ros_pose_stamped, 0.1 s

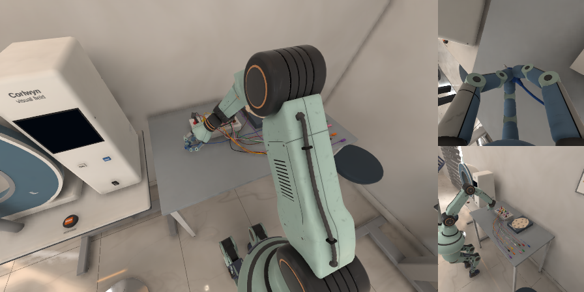R 514 152 60, 14 68 -72, -12 -71 -70, 3, tips 0 -5 144, 11 4 146, -12 4 146. Base. Head -22 52. Camera 46 182 629, 57 -23 -79, -37 -93 0
pose: {position: {x: 0.5145, y: 0.1520, z: 0.0605}, orientation: {x: -0.923, y: 0.082, z: -0.043, w: 0.373}}
gripper: {position: 0.0029}
thumb: {thumb_x: 0.0000, thumb_y: -0.0045, thumb_z: 0.1443}
index: {index_x: 0.0108, index_y: 0.0041, index_z: 0.1458}
middle: {middle_x: -0.0116, middle_y: 0.0041, middle_z: 0.1458}
base: {forward: 0.0000, left: 0.0000, turn_left: 0.000}
head: {pan: -0.382, tilt: 0.908}

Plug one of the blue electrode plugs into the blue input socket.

pose: {position: {x: 0.5167, y: 0.1516, z: 0.0719}, orientation: {x: -0.936, y: 0.076, z: -0.044, w: 0.342}}
gripper: {position: 0.0000}
thumb: {thumb_x: 0.0000, thumb_y: 0.0031, thumb_z: 0.1402}
index: {index_x: -0.0102, index_y: -0.0029, index_z: 0.1328}
middle: {middle_x: 0.0094, middle_y: -0.0029, middle_z: 0.1328}
base: {forward: 0.0000, left: -0.0002, turn_left: 0.000}
